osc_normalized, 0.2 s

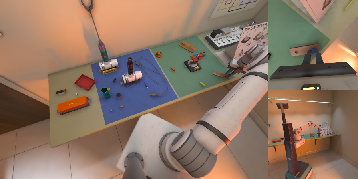R 734 -215 35, 0 0 -100, 0 -100 0, 15. Base. Head 28 63. Camera -20 179 739, 40 21 -89, 47 -88 0

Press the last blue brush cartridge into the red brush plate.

[-0.003, 0.012, 0.130, 0.001, 0.004, 0.012, 1.00, 0.000, 0.000, 0.000, 0.000, 0.000]
